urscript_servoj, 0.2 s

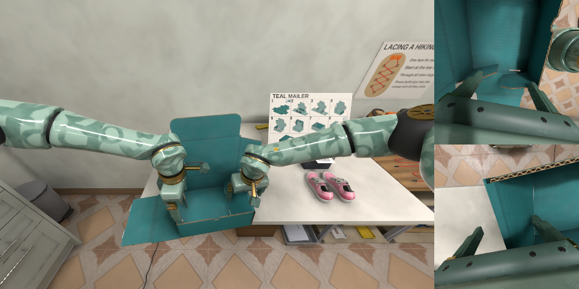R joints 105 22 -124 100 -113 64 -129, 483 -101 899, 14 4 -99, -18 98 1, 104. L joints 111 27 -121 110 -105 74 -33, 428 116 947, 0 -1 -100, -100 -1 0, 97. Torso joints 345. Base. Head 0 38. Camera 149 0 1394, 79 0 -61, 0 -100 0
servoj([1.8359, 0.3872, -2.1613, 1.7385, -1.9678, 1.1214, -2.2510]) # right
rq_move(13) # right
servoj([1.9455, 0.4779, -2.1179, 1.9123, -1.8314, 1.2832, -0.5735]) # left
rq_move(29) # left
set_torso([0.345])
set_base([0.000, 0.000, 0.0000])
set_head([-0.0017, 0.6621])

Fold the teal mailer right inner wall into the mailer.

servoj([1.8142, 0.3779, -2.1714, 1.7387, -2.0123, 1.1008, -2.2067]) # right
rq_move(106) # right
servoj([1.9742, 0.5335, -2.1055, 1.9775, -1.8401, 1.3046, -0.4417]) # left
rq_move(4) # left
set_base([0.000, 0.000, 0.0002])
set_head([0.0001, 0.6639])
